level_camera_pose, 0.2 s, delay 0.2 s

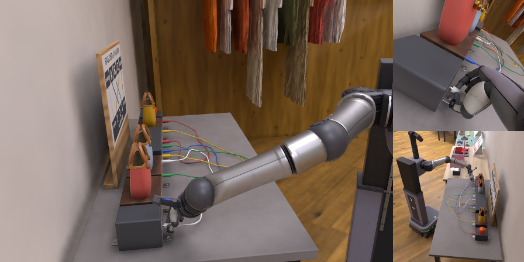R -95 530 717, -43 90 -2, -4 0 100, 1, tips 12 29 90, 15 47 92, 6 38 53, -8 36 46. Base. Camera 562, -1 35 94, 100 4 0
R476633429457590498496500600001t500500500i500500500m500500500r500500500 B500500500

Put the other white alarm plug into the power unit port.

R474633429457590498496500600000t507516491i504484488
